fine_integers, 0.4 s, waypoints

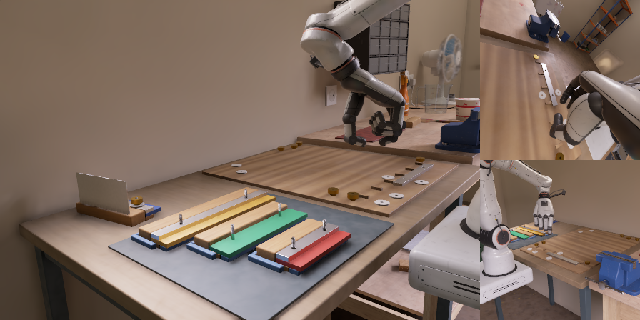R 376 -46 104, 0 2 -100, -67 -75 -2, 15, tips 24 41 154, 24 93 157, 9 62 105, -14 57 94, -30 55 85. Camera -38 858 317, 67 -71 -24, -73 -68 -4
37606,-4612,10379,-29181,11122,75,1537,2404,4086,15423,2435,9331,15655,902,6174,10524,-1387,5703,9398,-2998,5536,8461

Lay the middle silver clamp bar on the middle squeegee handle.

34183,-13591,10338,-25413,18563,122,1547,2413,4079,15425,2427,9363,15644,899,6178,10539,-1397,5638,9341,-2953,5541,8466
